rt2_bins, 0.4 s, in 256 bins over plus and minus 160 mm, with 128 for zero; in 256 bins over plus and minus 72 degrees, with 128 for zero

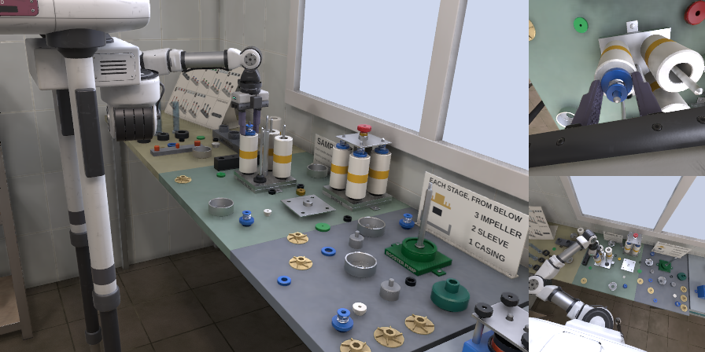R 654 184 171, 0 0 -100, 100 9 0, 39. Base. Camera -38 -1109 588, 47 80 -36, 87 -49 4

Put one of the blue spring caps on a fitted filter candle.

0 128 128 128 128 128 128 139 128 128 128
